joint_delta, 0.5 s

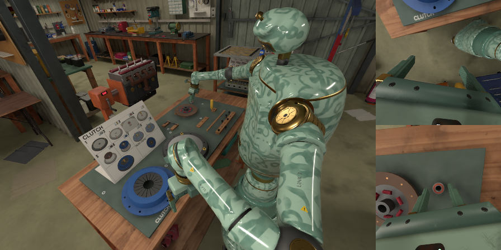R joints 43 59 -36 48 91 -77 17, 475 -636 50, 23 -6 -97, -27 -96 0, 46. L joints 48 75 -44 127 124 -121 36, 344 351 207, 0 1 -100, -79 -62 0, 110. Torso joints 417. Base. Camera 266 664 750, 16 -79 -59, -99 -15 -7

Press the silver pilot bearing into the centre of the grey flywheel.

R499479500467487525474500 B500500500
